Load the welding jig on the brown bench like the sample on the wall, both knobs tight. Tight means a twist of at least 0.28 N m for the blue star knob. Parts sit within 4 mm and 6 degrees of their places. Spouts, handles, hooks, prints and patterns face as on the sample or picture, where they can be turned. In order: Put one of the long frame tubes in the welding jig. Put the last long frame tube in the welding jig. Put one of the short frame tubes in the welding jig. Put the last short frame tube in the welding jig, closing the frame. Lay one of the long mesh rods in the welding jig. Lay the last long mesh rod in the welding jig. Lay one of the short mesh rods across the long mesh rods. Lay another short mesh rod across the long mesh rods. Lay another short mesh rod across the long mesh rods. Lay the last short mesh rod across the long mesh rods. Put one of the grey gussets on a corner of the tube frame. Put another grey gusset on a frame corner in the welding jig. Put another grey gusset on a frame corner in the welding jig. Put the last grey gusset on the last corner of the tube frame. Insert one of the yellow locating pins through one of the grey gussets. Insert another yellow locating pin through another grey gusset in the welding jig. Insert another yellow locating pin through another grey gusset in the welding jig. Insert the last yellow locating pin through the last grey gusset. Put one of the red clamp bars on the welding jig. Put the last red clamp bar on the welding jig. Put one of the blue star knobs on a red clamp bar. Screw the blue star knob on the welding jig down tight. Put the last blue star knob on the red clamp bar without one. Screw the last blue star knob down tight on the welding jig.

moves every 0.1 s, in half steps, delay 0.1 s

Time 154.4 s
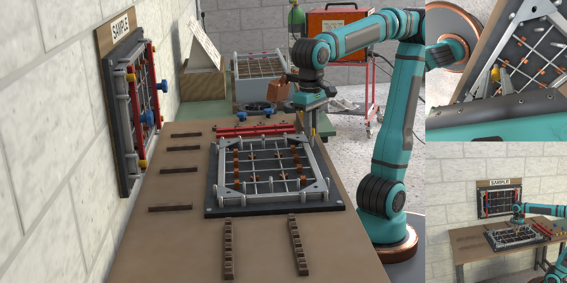C521 R562634608500600501428500430018

R485508352
R487522359
R488540377
R493556412
R496560449
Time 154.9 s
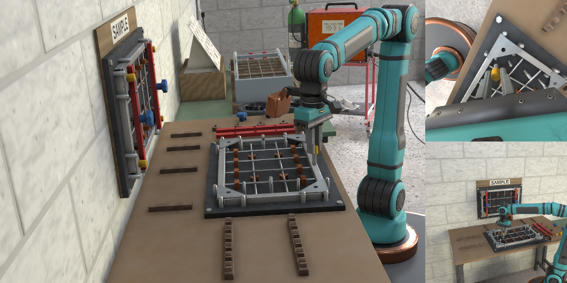C521 R559637579500600501428500430018

R498548479
R500528494
R500512500
hold
R501500501
